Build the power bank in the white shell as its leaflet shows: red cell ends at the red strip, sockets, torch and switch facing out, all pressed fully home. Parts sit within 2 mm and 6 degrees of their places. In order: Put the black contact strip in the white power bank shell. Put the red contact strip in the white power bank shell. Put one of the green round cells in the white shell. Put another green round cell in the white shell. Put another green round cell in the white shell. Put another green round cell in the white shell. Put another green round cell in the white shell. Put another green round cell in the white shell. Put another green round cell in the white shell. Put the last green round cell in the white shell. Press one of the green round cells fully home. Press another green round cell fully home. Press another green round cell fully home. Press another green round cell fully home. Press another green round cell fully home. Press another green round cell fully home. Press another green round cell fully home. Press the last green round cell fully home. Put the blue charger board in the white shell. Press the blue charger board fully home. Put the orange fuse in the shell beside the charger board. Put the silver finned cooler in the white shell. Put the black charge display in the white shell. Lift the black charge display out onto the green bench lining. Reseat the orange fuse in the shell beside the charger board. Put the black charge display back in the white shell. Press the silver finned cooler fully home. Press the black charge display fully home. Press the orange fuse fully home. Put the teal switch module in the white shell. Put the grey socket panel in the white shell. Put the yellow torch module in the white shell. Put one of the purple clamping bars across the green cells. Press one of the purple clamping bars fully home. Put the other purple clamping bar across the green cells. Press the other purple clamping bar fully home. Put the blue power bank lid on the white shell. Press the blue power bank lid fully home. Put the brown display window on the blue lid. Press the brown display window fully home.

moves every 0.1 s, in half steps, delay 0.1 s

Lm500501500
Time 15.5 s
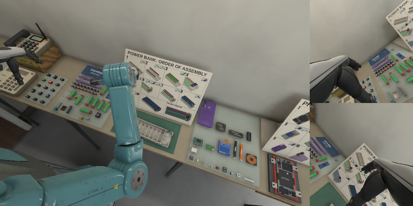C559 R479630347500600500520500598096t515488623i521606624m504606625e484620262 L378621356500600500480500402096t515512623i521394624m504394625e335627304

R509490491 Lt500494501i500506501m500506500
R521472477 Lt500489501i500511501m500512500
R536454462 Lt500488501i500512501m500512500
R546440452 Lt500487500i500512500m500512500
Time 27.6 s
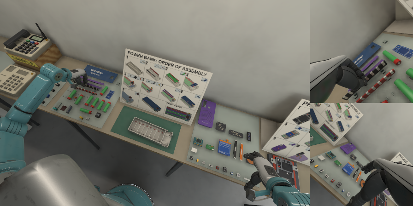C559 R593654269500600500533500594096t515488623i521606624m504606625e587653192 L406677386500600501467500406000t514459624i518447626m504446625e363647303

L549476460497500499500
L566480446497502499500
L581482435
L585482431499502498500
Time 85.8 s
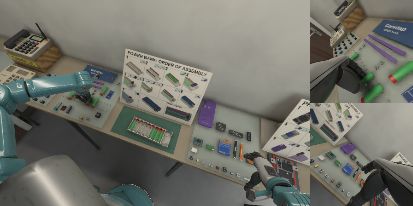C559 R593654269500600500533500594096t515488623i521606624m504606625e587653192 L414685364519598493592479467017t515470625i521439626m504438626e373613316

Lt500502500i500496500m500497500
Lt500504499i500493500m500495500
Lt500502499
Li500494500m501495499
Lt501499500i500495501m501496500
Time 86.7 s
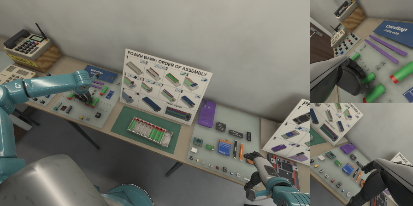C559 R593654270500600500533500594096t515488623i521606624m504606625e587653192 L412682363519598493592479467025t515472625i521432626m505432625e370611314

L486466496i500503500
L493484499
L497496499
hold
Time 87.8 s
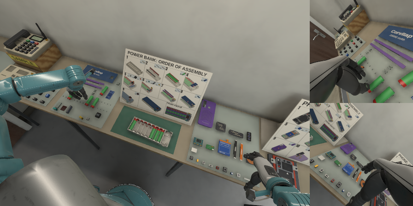C559 R593654269500600500533500594096t515488623i521606624m504606625e587653192 L409676363514599495593485467022t515472625i521435626m505434625e370610314

L506500499508500523500e532490517
L502500499506500515500
hold
L500500500
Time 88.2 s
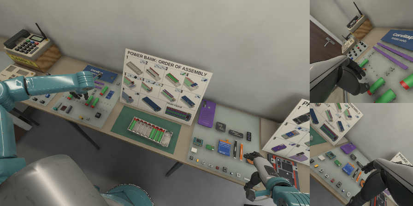C559 R594654270500600500533500594096t515488623i521606624m504606625e587653192 L410676363500600500594500466022t515472625i521435626m505434625e375608316

hold
hold
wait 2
L514512504
L524526507500502500500
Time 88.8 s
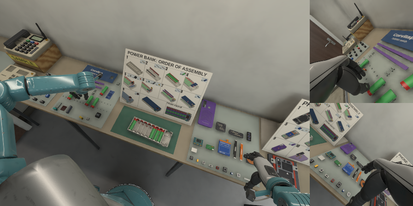C559 R593654269500600500533500594096t515488623i521606624m504606625e587653192 L410676363500600500594500466022t515472625i521435626m505434625e376609317

L522536506
L514536504
L505532502
L502524499
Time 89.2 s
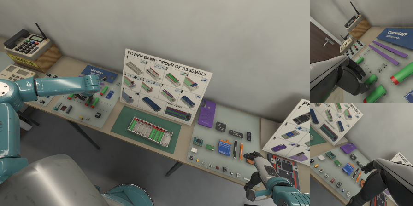C559 R593654270500600500533500594096t515488623i521606624m504606625e587653192 L414683364500600500594500466022t515472625i521435626m505434625e380612319

L500514500
hold
hold
Lt500497500i500504500m500502500
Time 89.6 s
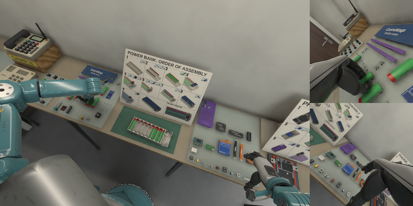C559 R593654270500600500533500594096t515488623i521606624m504606625e587653192 L414686364500600500594500465022t515472625i521435626m505434625e380613319

Lt500495500i500506500m500504500
Lt500495500i500506500m500504501
Lt500494499i500507499m500504500
Lt500500499i500501499m500505500
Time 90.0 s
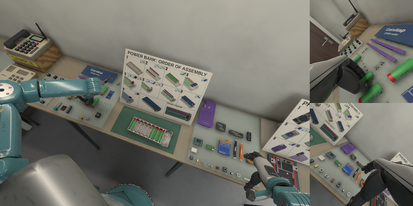C559 R593654269500600500533500594096t515488623i521606624m504606625e587653192 L414686364500600500594500466015t515469625i521439626m505439626e380613319

Lt500497499i500504499m500501499
Lt500492498i499505498m500501499
Lt501487497i499508498m500501499
Lm500503499
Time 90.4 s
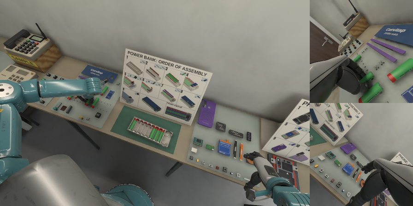C559 R593654270500600500533500594096t515488623i521606624m504606625e587653192 L414686364500600500594500466014t515469625i521440626m505439625e380613319

hold
hold
L500480500
L502460499500502500500
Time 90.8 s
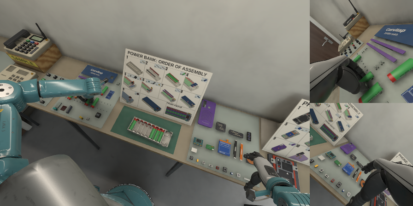C559 R593654270500600500533500594096t515488623i521606624m504606625e587653192 L414684364500600500594500466014t515468625i521440626m504439625e379613319

L514456492500514500500
L528464485500530500500e492472493
L546472475500550500500
L561478469500566500500
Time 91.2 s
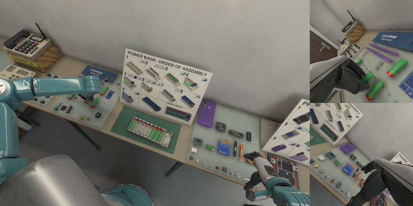C559 R593654270500600500533500594096t515488623i521606624m504606625e587653192 L420676361500600500584500446014t515468625i521440626m504439625e378608318

L569480464501576497500
L573480462501578497500
L572484461501578497500e486486492
L570486462501578497500e491484491
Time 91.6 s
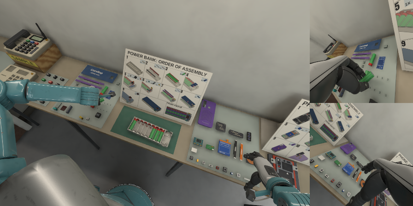C559 R593654269500600500533500594096t515488623i521606624m504606625e588653192 L437672352502600501535500406014t515468625i521440626m504439625e375605316

L571488463501576497500
L571488463500576496500
L570494462498578496500
L571496463498578496500e499496498
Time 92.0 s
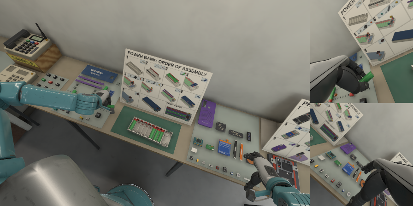C559 R593654269500600500533500594096t515488623i521606624m504606625e587653192 L450670345503600500485500401014t515468625i521440626m504439625e374604315

L572500465498578496500
L572502465498578496500
L572506465496578497500
L574508464496578497500e531498515
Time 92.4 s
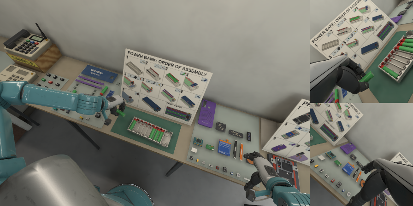C559 R593654270500600500533500594096t515488623i521606624m504606625e587653192 L466671337503600496433499426014t515468625i521440626m504439625e377604317

L574510464498578496500e544490517
L574512464496576497500e554494520
L572514465496576497500
L575516466496578497500
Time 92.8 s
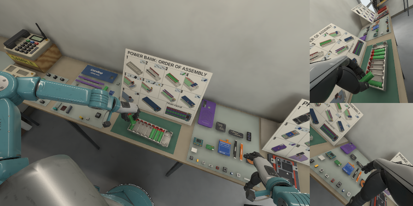C559 R593654270500600500533500594096t515488623i521606624m504606625e587653192 L483673328501600493402499481014t515468625i521440626m504439625e388604321

L574518464497578499500
L572518465497576499500
L561516469497566499500
L546514475499550498500
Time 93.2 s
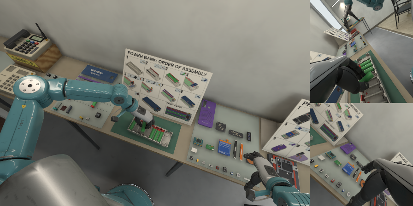C559 R594654270500600500533500594096t515488623i521606624m504606625e587653192 L496677322497600491404499528014t515468625i521440626m504439625e406615325

L525508487501528497500
L509502495
hold
L500500500
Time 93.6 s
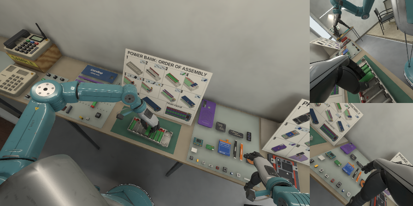C559 R594654270500600500533500594096t515488623i521606624m504606625e587653192 L500678320497600492408500539014t515468625i521440626m504439625e410618325

hold
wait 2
L498512501
L498520501
L500516504
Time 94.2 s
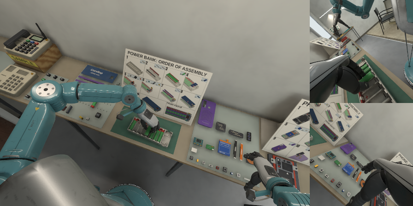C559 R593654270500600500533500594096t515488623i521606624m504606625e587653192 L499680320497600492408500539014t515468625i521440626m504439625e410620325

L501506506
L499504503500500491500e488506500
L496506500498500480500
L492506502497500474500
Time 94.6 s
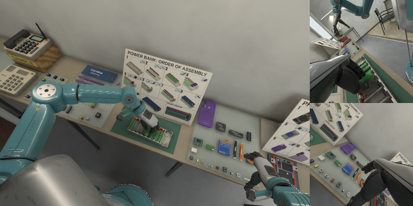C559 R594654269500600500533500594096t515488623i521606624m504606625e587653192 L499681321504600491408507539014t515468625i521440626m504439625e407622325

L494506501496498472500
L496506500497498474500
L495508498496498477500t501492498i500506498m500502499
L496504500499500485500t500497500i500502500m500501500
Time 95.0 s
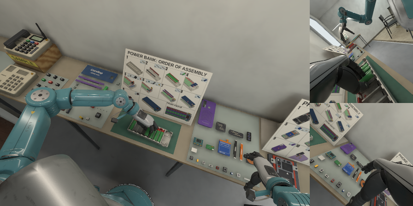C559 R593654269500600500533500594096t515488623i521606624m504606625e587653192 L499683320524597489411526537014t515468625i521440626m504439625e399630324

L498502501499500494500t500501500i500499500m500499500
Lt500501500i500498500
Lt500502500i500498500m500498500
Lt500502500i500497500m500497500
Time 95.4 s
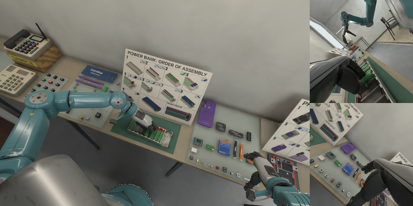C559 R593654270500600500533500594096t515488623i521606624m504606625e587653192 L499683321525596489411528537018t515471625i521438626m504437626e398632323

Lt500503500i500497500m500497500
Lt500502500
Li500498500
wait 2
Li499498500
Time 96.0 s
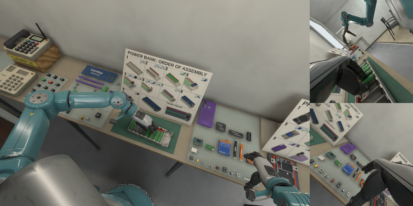C559 R593654270500600500533500594096t515488623i521606624m504606625e587653192 L499683321525596489411527537023t515473625i520435626m504435626e398632323

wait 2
L498480501500498500500i500499500
L493464504501492502500e486464503
L476462511502474504500
L461474517500456504500i501500500
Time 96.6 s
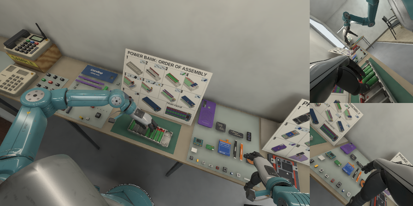C559 R594654270500600500533500594096t515488623i521606624m504606625e587653192 L497677322525597492408526530024t515473625i520434626m504435626e394625324

L458480519499450503500t500499500i501501500e451424490
L460486518499454503500e464416488
L460488515500456504500e467442486
L456488515498452505500e452498483
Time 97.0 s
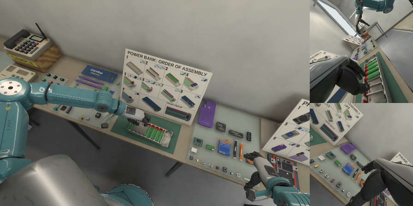C559 R594654269500600500533500594096t515488623i521606624m504606625e587653192 L486674326523597501403523492022t515472625i521434626m504435626e385610321

L451486522498442505500
L446484530498432505500
L442484532498426505500
L439486531498424505500
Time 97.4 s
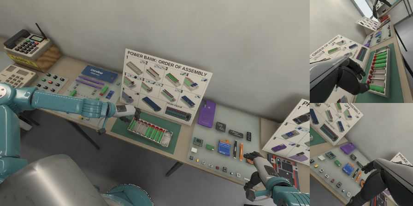C559 R593654269500600500533500594096t515488623i521606624m504606625e587653192 L476671331517598509414519452022t515472625i521435626m504435626e374616317

L438488532497424506500
L436492533496424505500e497494499
L436496533494424506500
L437498535494422506500
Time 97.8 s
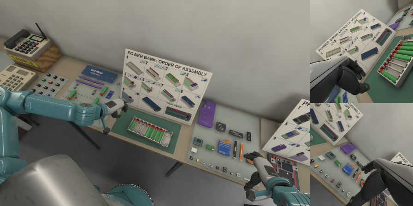C559 R593654269500600500533500594096t515488623i521606624m504606625e587653192 L460669339507599513459514410022t515472625i521435626m504435626e373616316

L438500532493422504500
L438504532493424504500e519494510
L436508533492424502500e521486509
L436510533492424502500e521492509
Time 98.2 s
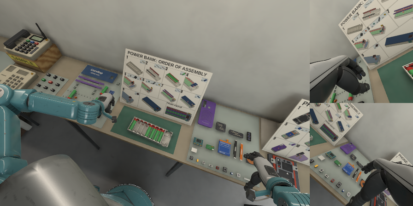C559 R593654269500600500533500594096t515488623i521606624m504606625e587653192 L448669345501600510507510401022t515472625i521435626m504435626e376615318

L436512533494424501500e516502507
L434514534493424499500
L434516534493424499500e512506505
L436518533493424499500e512484505
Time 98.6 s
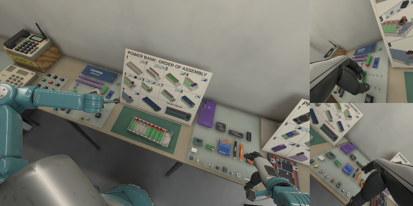C559 R593654269500600500533500594096t515488623i521606624m504606625e587653192 L432672353497600503565504424022t515472625i521435626m504435626e378616319

L436516533496424497500e511468503
L439514531497430495500e508480502
L450514525498442496500e505486502
L464510517499460498500e505490502
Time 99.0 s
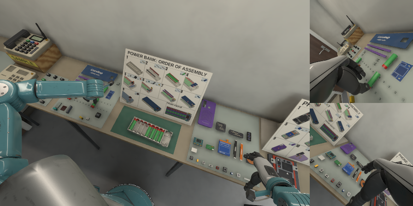C559 R593654270500600500533500594096t515488623i521606624m504606625e587653192 L421675358500600500591500459022t515472625i521435626m504435626e380612319

L482504510499480498500
hold
hold
hold
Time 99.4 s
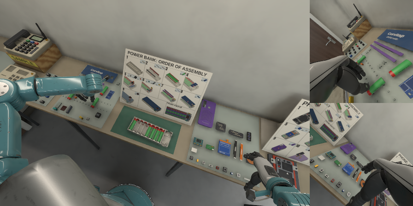C559 R593654269500600500533500594096t515488623i521606624m504606625e587653192 L419676360500600500594500467022t515472625i521435626m504435626e380611319

hold
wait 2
L513512502
L523526505501502502500
L522534506
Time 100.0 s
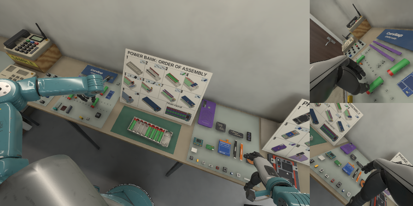C559 R594654270500600500533500594096t515488623i521606624m504606625e587653192 L422679360500600500594500466022t515472625i521435626m504435626e382612320

L513536502
L504532500500500500500
L500524500
L501512502
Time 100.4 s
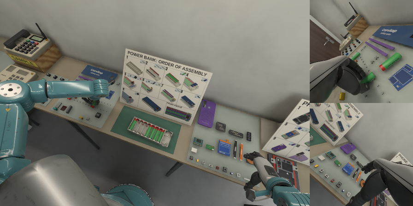C559 R593654270500600500533500594096t515488623i521606624m504606625e587653192 L423685360499600500594501466022t515472625i521435626m504435626e385616321

L500504500
hold
Lt500495500i500504500m500503500
Lt500493500i500507500m500506500
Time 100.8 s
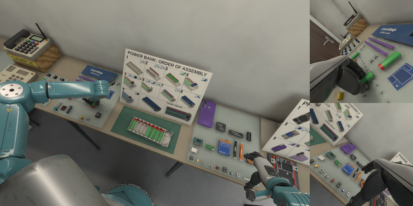C559 R593654270500600500533500594096t515488623i521606624m504606625e587653192 L423686360499600500594501466019t515470625i521436626m504436626e385616321

Lt500493500
Lt500498499i500507499m500506499
Lt501494498i500504499m500501499
Lt501489497i499506498m500502499
